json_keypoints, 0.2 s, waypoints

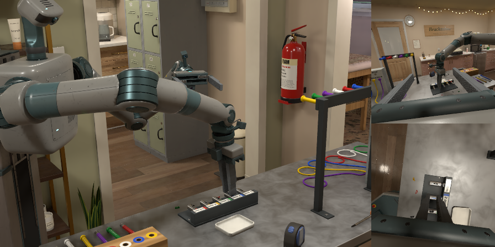R 687 -32 54, 8 8 -99, 71 -70 0, 21. L 557 266 319, 49 -87 -7, -87 -49 5, 128. Camera 846 -1427 718, -20 93 -30, 98 20 -3
{"right": {"points": [676.9, -41.7, 173.4, 672.4, -17.6, 54.2, 701.4, -46.3, 54.3]}, "left": {"points": [498.2, 370.4, 326.9, 492.5, 229.6, 322.5, 621.1, 302.4, 314.6]}}

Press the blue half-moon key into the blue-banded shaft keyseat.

{"right": {"points": [678.2, -43.7, 175.9, 673.9, -19.3, 56.7, 703.0, -48.2, 56.8]}, "left": {"points": [499.2, 368.6, 327.4, 493.4, 227.8, 322.7, 622.1, 300.6, 315.1]}}
